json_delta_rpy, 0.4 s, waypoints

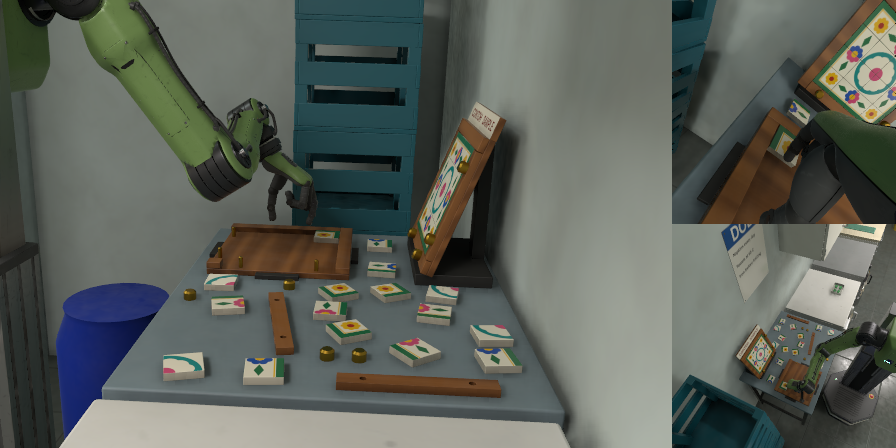R 402 -431 897, -8 6 -100, 4 -100 -6, 42, tips 15 8 125, 15 86 125, 6 43 74, -10 41 66. Base. Camera -976 -672 1283, 96 10 -27, 11 -99 3

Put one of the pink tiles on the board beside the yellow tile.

{"arm": {"position": {"x": -0.4, "y": -0.3, "z": 90.3}, "rotation": {"roll": -0.1, "pitch": 0.0, "yaw": 0.0}, "grip": 0.44, "thumb": {"thumb_x": 0.0, "thumb_y": -0.8, "thumb_z": -0.1}, "index": {"index_x": -0.3, "index_y": -0.2, "index_z": 0.0}, "middle": {"middle_x": 0.0, "middle_y": 0.1, "middle_z": -0.4}, "ring": {"ring_x": 0.0, "ring_y": 0.0, "ring_z": 0.1}}}
